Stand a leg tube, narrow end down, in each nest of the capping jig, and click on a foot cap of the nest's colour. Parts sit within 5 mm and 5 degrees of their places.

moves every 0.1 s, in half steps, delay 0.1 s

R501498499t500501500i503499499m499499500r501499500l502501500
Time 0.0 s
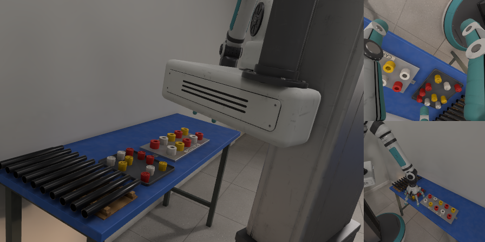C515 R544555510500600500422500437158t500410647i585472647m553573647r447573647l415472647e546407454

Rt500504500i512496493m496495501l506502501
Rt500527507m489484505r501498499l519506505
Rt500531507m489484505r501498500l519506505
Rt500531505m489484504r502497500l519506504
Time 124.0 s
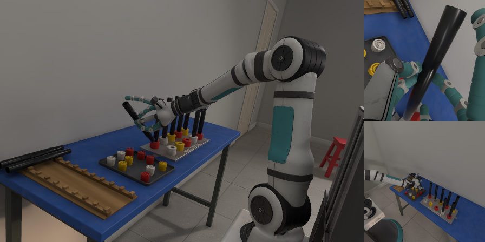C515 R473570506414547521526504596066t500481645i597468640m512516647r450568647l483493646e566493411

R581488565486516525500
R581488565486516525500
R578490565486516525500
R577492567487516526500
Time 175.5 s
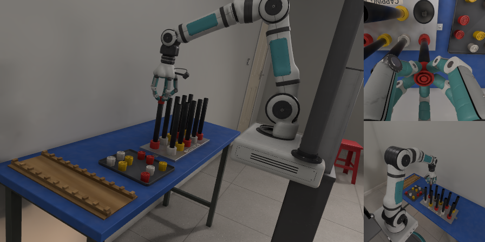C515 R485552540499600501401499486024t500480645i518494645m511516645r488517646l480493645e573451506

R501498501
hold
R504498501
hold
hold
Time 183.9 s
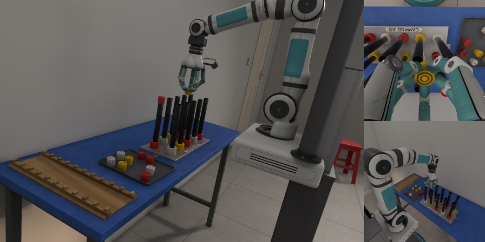C515 R514539545500600500401500485025t500481645i519494645m512517645r488517646l481494645e598446497

hold
hold
hold
hold
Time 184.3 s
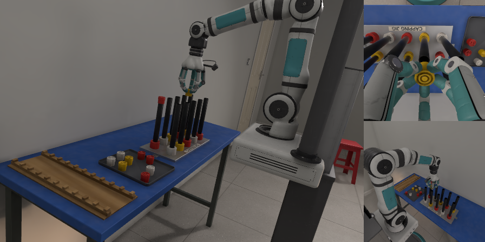C515 R514540546500600500401500485025t500481645i519494645m512517645r488517646l481494645e598446497

R503518503
R502534504
R502532504
R501524501
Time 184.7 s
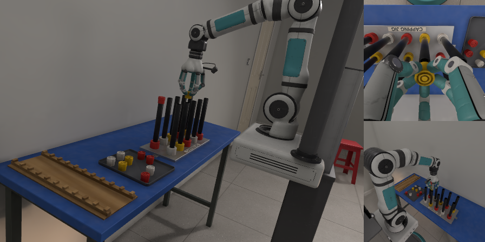C515 R514544547500600500401500486025t500481645i519494645m512517645r488517646l481494645e596446498

R503520500i463513469l536514469
R503518500
R501522501
R501528501
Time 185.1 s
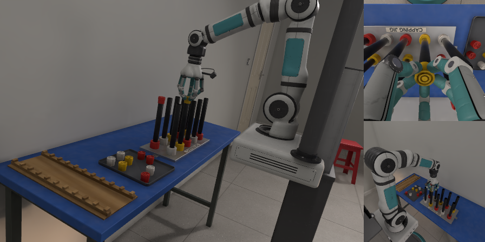C515 R514549547500600500401500486025t500481645i519494645m512517645r488517646l481494645e594446499

R503532500
R503530500
R503532500t500527481i463512469m477468470r524467468l537512469
R503528500
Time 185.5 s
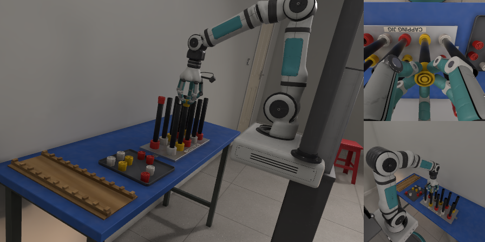C515 R514552547499600501401499486025t500481644i519495645m512517645r488517645l481494645e593446500

R503514500
R503500500
R501498501
hold
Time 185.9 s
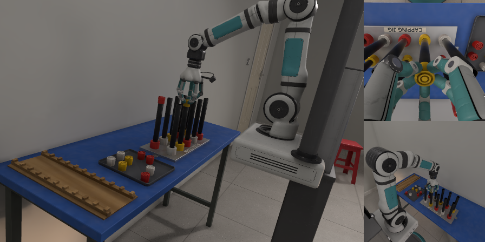C515 R514552547500600500401500486025t500481645i519494645m512517645r488518646l481494645e593446500

hold
Rt500521487i470509479m481474479r519473478l530510479
Rt500508496i489504494m493490494r507490494l511504494
Rt500499500i500501500m499500500r500500501l501500500
Ri500500499m500501500r500501500l500500499
Rt500500499i500500499l500500499
Rt500500499i500500499m500500499r500500499l500500499
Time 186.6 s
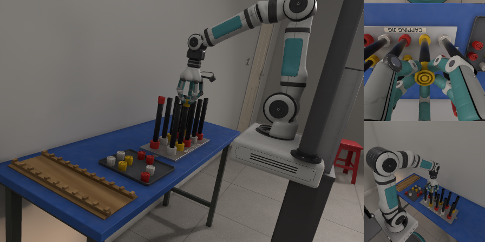C515 R514552547500600500401500486029t500478645i521494646m514519646r487519647l479493646e593446500

Rt500498499i501500499m501501499r499501499l498500499
Ri502500500l498500500
R501496501m501502500r499502500
R501476501i501500500m501501500r499501500
R500454497t500498501i502499501m501501501l498499501
R482450481t500497502i502499501m501501501r499501501
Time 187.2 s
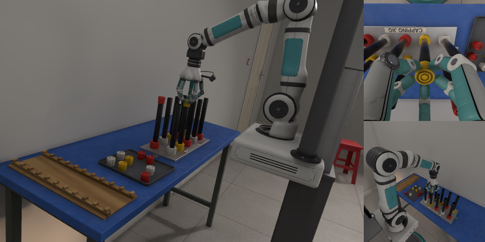C515 R514549547500600500401500486033t500476644i523493645m515520645r485521646l477493645e595446499

R463458461i503499501r499501501l498499501
R443472446t500498501i502499501m501501501l498499501
R434488435
R430500431r499500500
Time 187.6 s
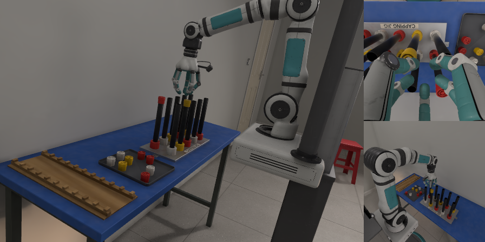C515 R504541537500600501401500486037t500473646i525492646m516522646r485522647l475492646e592446499

R430508431
R431514433t500499500
R434520433
R434526433
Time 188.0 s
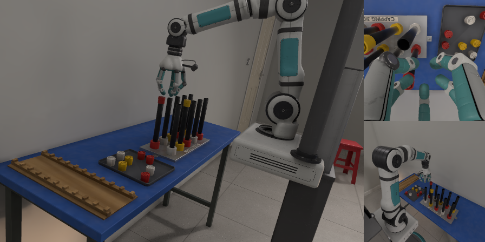C515 R488543521501600501401501486038t500473646i526492647m516522647r484522647l474492647e580448500

R434530435
R436536437
R439540439
R440546441
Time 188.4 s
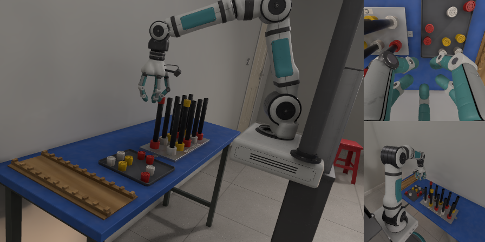C515 R473551507501600501401501486039t500472646i526492647m516522647r484522647l474492647e566453498

R442552442
R446558446
R451564450
R455570454
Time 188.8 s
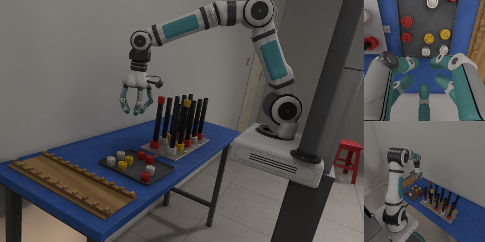C515 R459563494501600501401501486039t500472646i526492647m516522647r484522647l474492647e551461495

R461578460
R470584468
R480586477
R489574488
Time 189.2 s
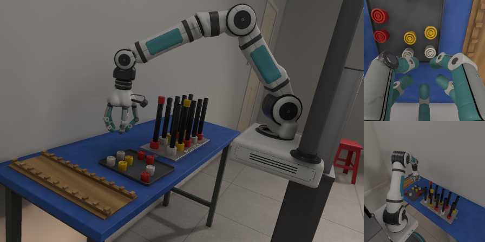C515 R451582485501600501401501486039t500472646i526492647m516522647r484522647l474492647e538470491

R496556496
R500528500
R503506500
R504498501
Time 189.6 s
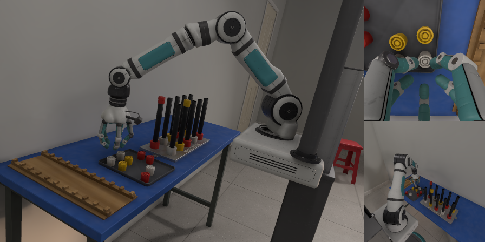C515 R450592484500600500401500486039t500472646i526492647m516522647r484522647l474492647e535474491

hold
R501502501
R499520501
R497542503
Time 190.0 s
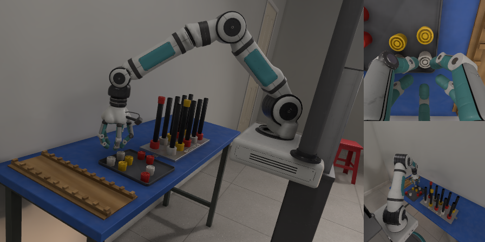C515 R450593484500600500401500486039t500472646i526492647m516522647r484522647l474492647e534475491

R499550501
R501548501
R503536500499500501500
R504522501
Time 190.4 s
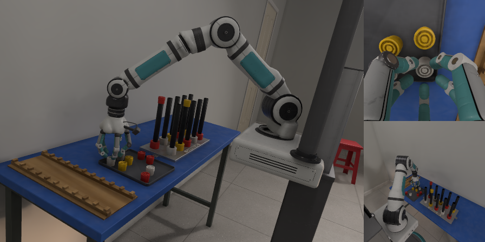C515 R449604484500600500401500486039t500472646i526492647m516522647r484522647l474492647e530480491

R503510503
hold
hold
hold
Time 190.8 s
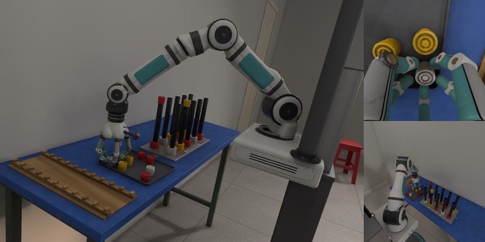C515 R449607485500600500401500486039t500472646i526492647m516522647r484522647l474492647e529481491

Rt500503500i497501500m498497500r502497500l503501500
Rt500504500i495501500m497496500r503496500l505502500
Rt500504500m497496500r503496500
Rt500504500i495501500m497496500r503496500l505502500
Rt500504501i495502500m497496500r503496500l505501500
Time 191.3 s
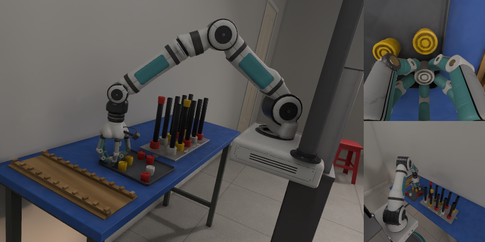C515 R449607485500600500401500486030t500477646i522493647m514518647r486518647l478493647e529481491

R503498500t500504501i499500500m499500500r501499500l501500500
Rt500510495i484505491m490486491r510486491l517505491
Rt500522485i469510477m481473477r520473477l531510477
Rt500529477i460513464m475465464r525465464l541513464
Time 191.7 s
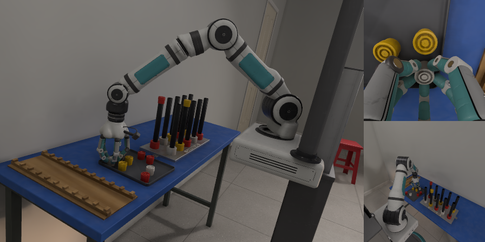C515 R449607485500600500401500486026t500479646i520493646m512517646r488517646l480494647e529481491

Rt500529479i461513467m476467467r524467466l540513466
R501482501l539512467
R503456503t500527481l539511467
R512430508
